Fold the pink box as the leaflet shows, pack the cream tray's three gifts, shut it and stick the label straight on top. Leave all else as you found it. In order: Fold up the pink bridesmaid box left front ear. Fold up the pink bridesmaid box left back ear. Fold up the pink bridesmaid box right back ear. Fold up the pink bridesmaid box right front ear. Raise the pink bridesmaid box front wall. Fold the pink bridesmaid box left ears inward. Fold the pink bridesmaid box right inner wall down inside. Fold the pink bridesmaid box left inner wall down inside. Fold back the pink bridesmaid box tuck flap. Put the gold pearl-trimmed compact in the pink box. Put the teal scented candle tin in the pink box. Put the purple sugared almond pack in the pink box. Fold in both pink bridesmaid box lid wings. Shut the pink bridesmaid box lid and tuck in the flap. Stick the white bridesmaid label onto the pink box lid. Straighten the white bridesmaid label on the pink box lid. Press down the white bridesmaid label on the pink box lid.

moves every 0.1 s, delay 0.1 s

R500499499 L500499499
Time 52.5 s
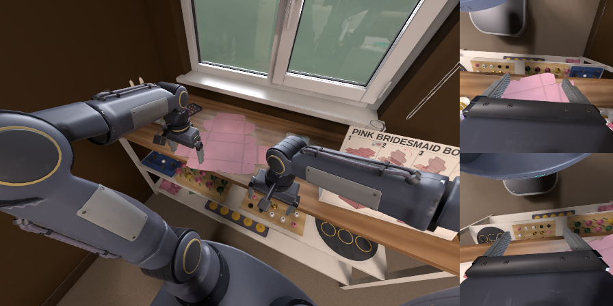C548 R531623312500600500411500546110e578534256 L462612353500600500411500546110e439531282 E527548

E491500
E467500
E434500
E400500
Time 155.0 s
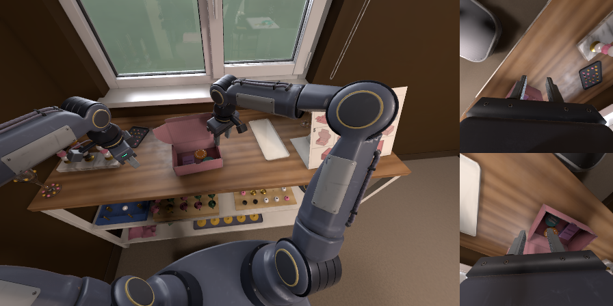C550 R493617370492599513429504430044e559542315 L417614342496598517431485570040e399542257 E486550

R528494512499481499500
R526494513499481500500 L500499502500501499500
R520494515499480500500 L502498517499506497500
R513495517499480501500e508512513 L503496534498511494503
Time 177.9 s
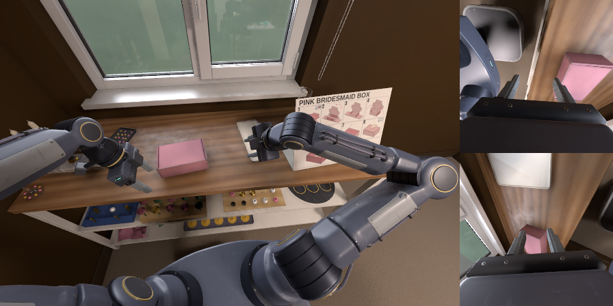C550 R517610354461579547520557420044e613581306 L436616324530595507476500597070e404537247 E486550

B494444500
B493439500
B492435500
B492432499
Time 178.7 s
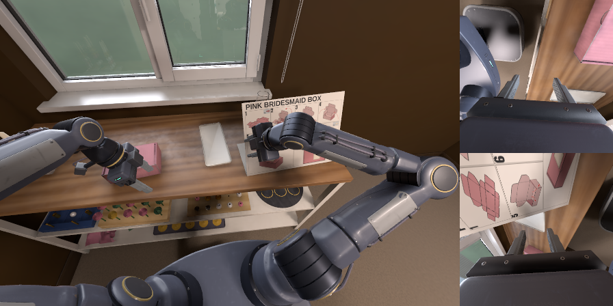C550 R517610354461579547520557420044e617581307 L436616324530595507476500597070e408537247 E486550

B491424500
B492426500
B492426500
B491427500
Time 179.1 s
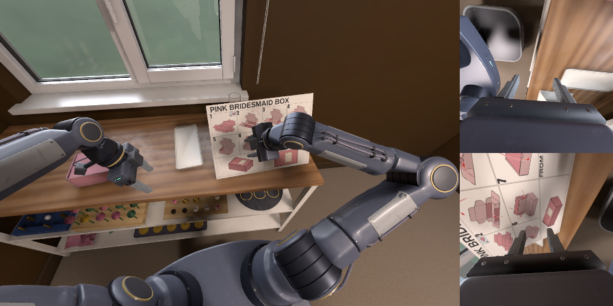C550 R517610354461579547520557420044e617581307 L436616324530595507476500597070e408537247 E486550

B491428500
B492429500
B493433500
B493437499
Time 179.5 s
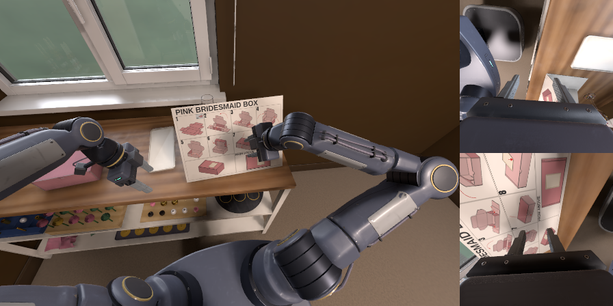C550 R517610354461579547519557420044e613581307 L436616324530595507476500597070e404537247 E486550

R498499499 B493441500
B493445500
B494449500
B495454500
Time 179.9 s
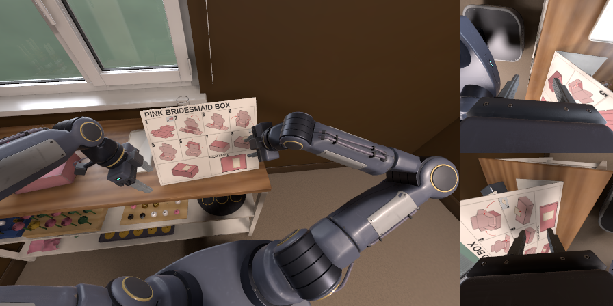C550 R517610354461579547520557420044e613581307 L436616324530595507476500597070e404537247 E486550

B496460500
B496465500
B496471500
B497477500
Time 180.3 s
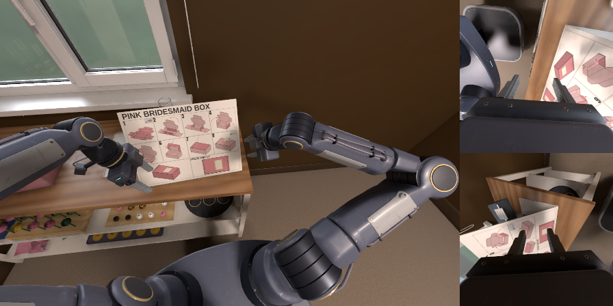C550 R517610354461579547519557420044e613581307 L436616324530595507476500597070e403537247 E486550

B498484500
B499490500
hold
hold
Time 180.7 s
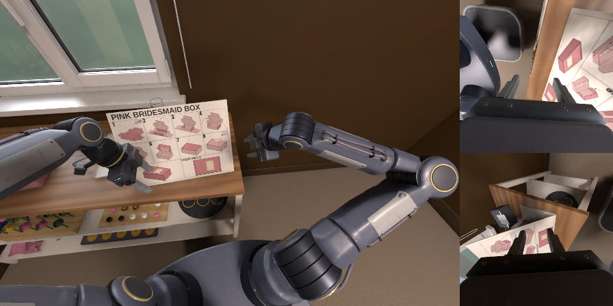C550 R517610354461579547520557420044e613581307 L436616324530595507476500597070e404537247 E486550

hold
hold
hold
R503501519501497502500
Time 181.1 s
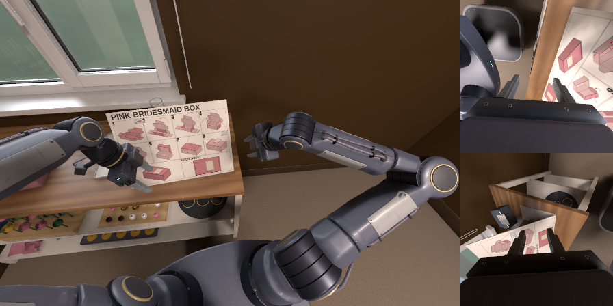C550 R517610354461579547520557420044e613581307 L436616324530595507476500597070e404537247 E486550

R506502539501493504500
R508503550501491505500
R507502548502492505500e499532517
R508502549503492506500e495533519
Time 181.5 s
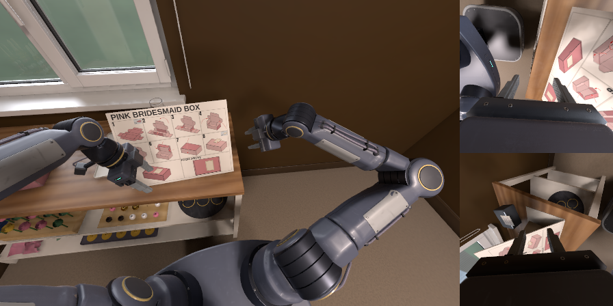C550 R518611365455577545522558422044e614589310 L436616324530595507476500597070e404537247 E486550

R508503549502492506500e492530520
R506503547502492505500e489524520
R504502546502492505500e485521522
R499502542501492505500e481518524
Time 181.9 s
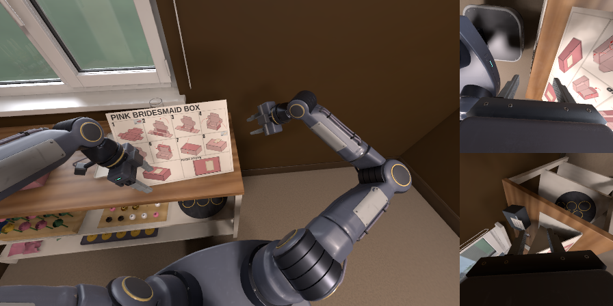C550 R522613388443572540527563427044e610602319 L436616324530595507476500597070e404537246 E486550

R493503538500492505500e478516525
R485503532499492505500e473514528
R479504527497492505500
R471505521496491505500
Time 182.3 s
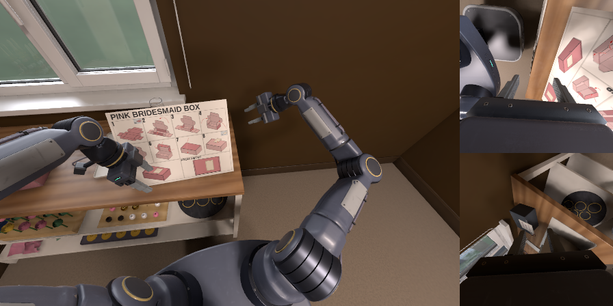C550 R520614403434567533531565430044e601608329 L436616324530595507476500597070e404536246 E486550

R463506516495491505500
R456505511495491504500
R453505507494491504500e457502524
R452505505494491504500e455502522
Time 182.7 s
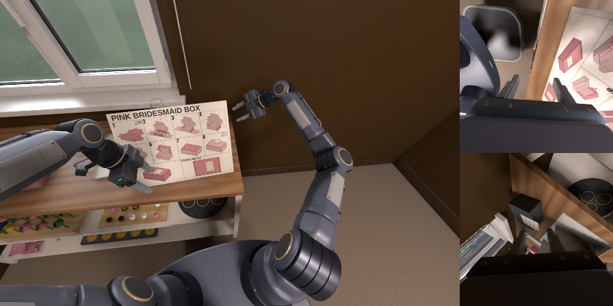C550 R505618412425564517536562430044e586611340 L436617324530595507476500597070e404537247 E486550

R457505504494493504500e457503518
R471502502496495502500
R485501501498497501500
hold
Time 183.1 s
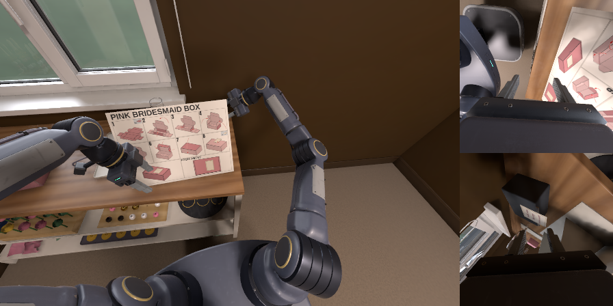C550 R488619414421561504541558429044e570610347 L436616324530595507476500597070e405537246 E486550

hold
hold
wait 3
R501498499
hold
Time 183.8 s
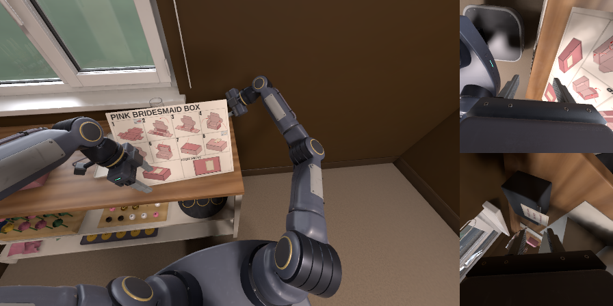C550 R487619414421561503542558430044e568610348 L436616324530595507476500597070e404537246 E486550

hold
hold
R494506495
R488513492
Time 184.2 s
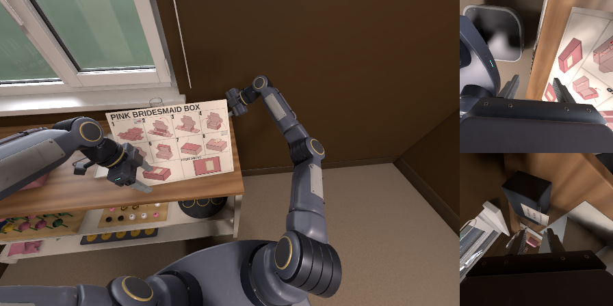C550 R487619414421561503542558430044e568610348 L436616324530595507476500597070e404537246 E486550

R485516491
R485516491
R485518493
R486520497
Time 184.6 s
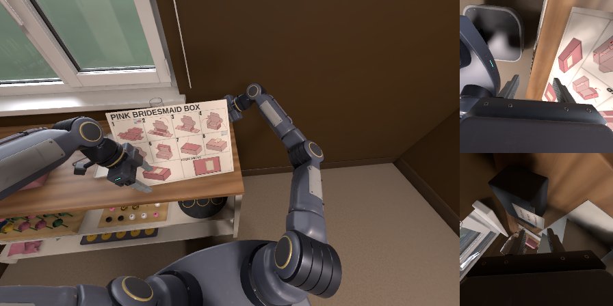C550 R480626411421561503542558430044e569614348 L436616324530595507476500597070e404537246 E486550

R488514504
R491507509e482504505
R495498508
R498491503
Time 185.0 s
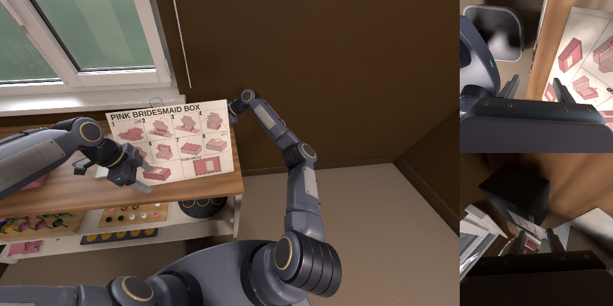C550 R476632413421561502542557430044e565618349 L436616324530595507476500597070e404537246 E486550

R499487501500500500500
R499488500500500500490
R498493502
R498497504500500500476
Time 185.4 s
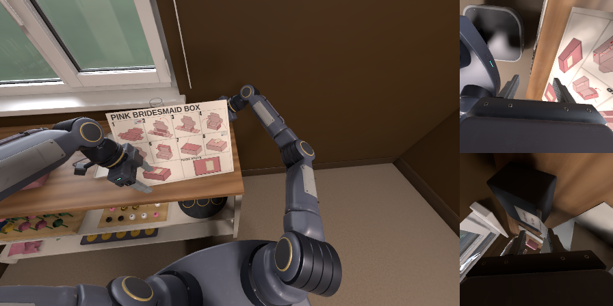C550 R475627414421561503542557430044e562615349 L436616324530595507476500597070e404537246 E486550

R498501502
R500502499500500500483
R502503497
R502502497500500500495
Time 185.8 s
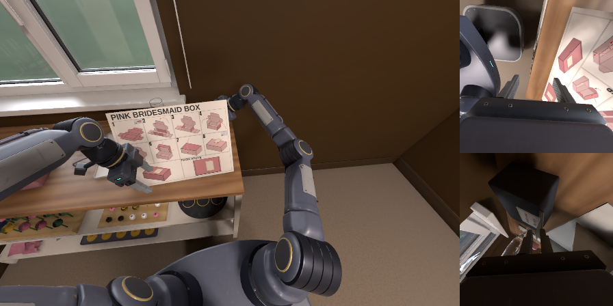C550 R474628415421561502542557430014e561614350 L436616324530595507476500597070e404537246 E486550

R502501497
R502501496500500500495
R502502496500500500491
R501502498
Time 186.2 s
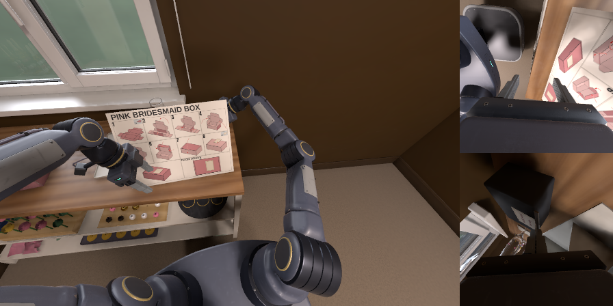C550 R475629413421561502542557429000e562615349 L436616324530595507476500597070e404537246 E486550

hold
hold
R500489500
R498478502
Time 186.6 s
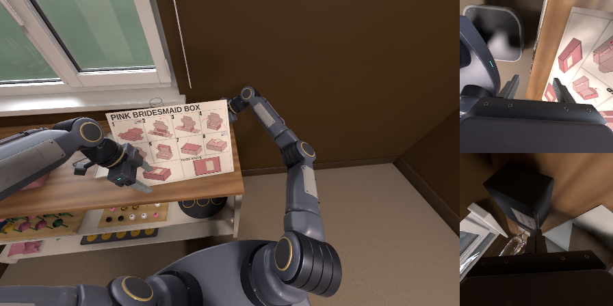C550 R476629413421561502542557430000e563616349 L436616324530595507476500597070e404537246 E486550

R497468506
R500466508
R511467507502501500500e494480501
R525474503503503499500e511490498
